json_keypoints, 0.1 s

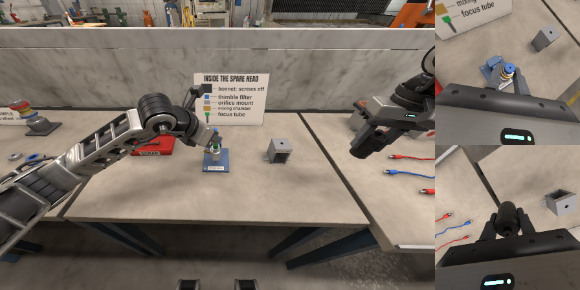R 395 -398 182, 0 0 -100, 25 97 0, 41. L 463 9 151, 49 -50 -71, -71 -70 0, 25. Base. Head 0 45. Camera 122 -1 453, 71 0 -71, 0 -100 0
{"right": {"points": [394.3, -397.4, 301.8, 386.9, -427.2, 181.8, 402.2, -368.0, 181.7]}, "left": {"points": [404.1, 68.6, 236.6, 447.3, -7.4, 151.3, 479.6, 24.5, 151.3]}, "base": [0.0, 0.0, 0.000], "head": [-0.002, 0.783]}

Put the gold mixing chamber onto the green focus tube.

{"right": {"points": [393.7, -397.2, 302.7, 387.6, -422.0, 182.7, 400.3, -372.8, 182.7]}, "left": {"points": [404.7, 66.3, 236.6, 457.0, -1.2, 151.6, 471.6, 13.2, 151.7]}}
